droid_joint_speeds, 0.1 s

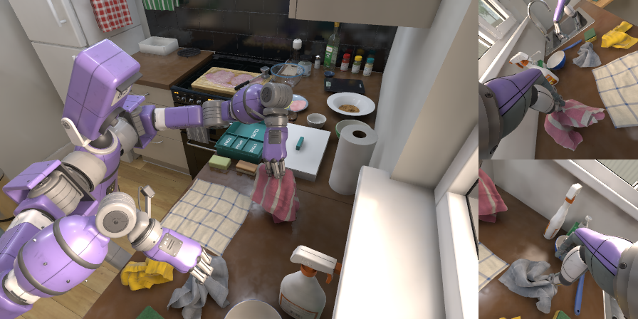R joints 139 69 -83 117 -99 81 -126, 506 -250 166, 1 11 -99, 100 -5 1, 41, tips 15 18 124, 20 74 125, 4 74 125, -13 74 122. L joints 122 17 -47 53 88 -96 -46, 628 64 193, 9 1 -100, -13 99 -1, 0, tips 11 -44 124, 22 -48 125, 1 -52 127, -12 -47 122. Torso joints 370. Base. Camera 724 -506 754, -24 71 -66, 96 29 -5

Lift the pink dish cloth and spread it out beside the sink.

[0.09, -0.03, -0.27, 0.08, -0.02, -0.36, 0.53, 0.59, 0.000, 0.032, -0.005, 0.005, -0.010, 0.000, 0.000, 0.000, 0.000, 0.000, 0.000, 0.000, 0.03, 0.12, -0.02, 0.28, -0.13, 0.05, 0.67, 1.00, 0.000, 0.000, 0.000, 0.000, 0.000, 0.000, 0.000, 0.000, 0.000, 0.000, 0.000, 0.000, 0.002, 0.000, 0.000, 0.00]
